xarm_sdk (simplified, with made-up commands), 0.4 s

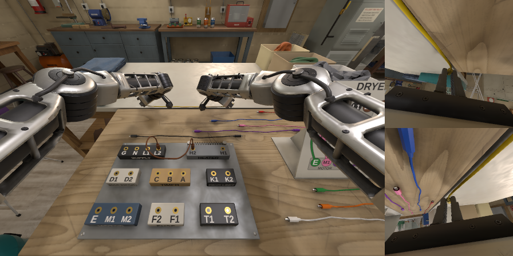R 655 -182 855, 40 -63 -67, 84 54 0, 11. L 664 246 855, 37 64 -67, -87 50 0, 11. Base. Head 0 45. Camera 121 0 1220, 71 0 -71, 0 -100 0
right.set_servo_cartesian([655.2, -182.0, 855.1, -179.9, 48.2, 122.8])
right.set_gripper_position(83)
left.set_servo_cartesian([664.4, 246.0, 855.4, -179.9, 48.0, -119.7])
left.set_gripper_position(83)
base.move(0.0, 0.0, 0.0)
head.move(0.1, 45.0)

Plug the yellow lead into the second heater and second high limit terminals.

right.set_servo_cartesian([654.8, -182.0, 893.7, -179.8, 48.2, 122.9])
right.set_gripper_position(3)
left.set_servo_cartesian([664.6, 246.4, 893.6, -180.0, 48.1, -119.8])
left.set_gripper_position(0)
base.move(-0.1, 0.0, 0.0)
